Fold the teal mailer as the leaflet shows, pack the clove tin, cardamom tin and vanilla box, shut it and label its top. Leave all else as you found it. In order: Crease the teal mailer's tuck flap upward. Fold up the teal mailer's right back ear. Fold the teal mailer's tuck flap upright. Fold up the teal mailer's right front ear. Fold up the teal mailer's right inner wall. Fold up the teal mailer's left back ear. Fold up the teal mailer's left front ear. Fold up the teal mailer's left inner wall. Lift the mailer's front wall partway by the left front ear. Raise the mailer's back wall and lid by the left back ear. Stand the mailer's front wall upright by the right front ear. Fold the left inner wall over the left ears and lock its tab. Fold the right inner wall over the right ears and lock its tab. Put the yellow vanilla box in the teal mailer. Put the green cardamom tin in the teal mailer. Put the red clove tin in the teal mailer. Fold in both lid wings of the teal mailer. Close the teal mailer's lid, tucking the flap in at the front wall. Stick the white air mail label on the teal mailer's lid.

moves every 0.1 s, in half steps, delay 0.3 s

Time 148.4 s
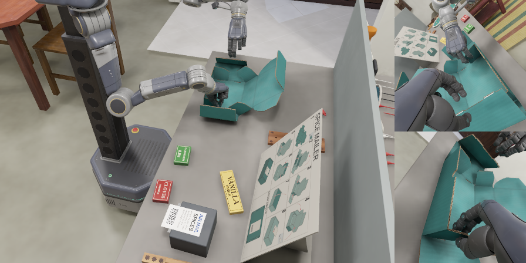C546 R513721507516598492549499587000t509542622i525548623m504557625r490543556l478542550e424697483 L535695561507600494516505599028t515475624i523432625m506431625r490460566l478461560e489668644

L520508495
hold
hold
hold
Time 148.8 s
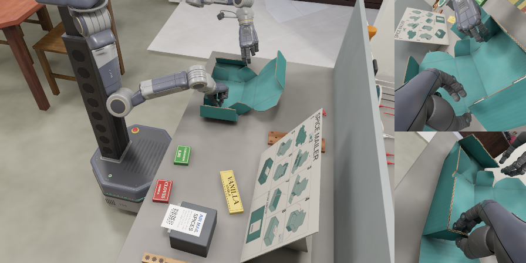C546 R513721507516598492549499587000t509542622i525548623m504557625r490543556l478542550e424697483 L548699557522598499505500600028t515475624i523432625m506431625r490460566l478461560e493666639

hold
hold
L499502498
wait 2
L499500498
hold
L498500496t500497500i500503500m500503500
L494496492501498502500t501492499i500504499m500504499l501500499
L486490484501496502500t500498500i500502500m500502500l501500500
L472488473t500492498i500505499m500504499r500500499l500499499
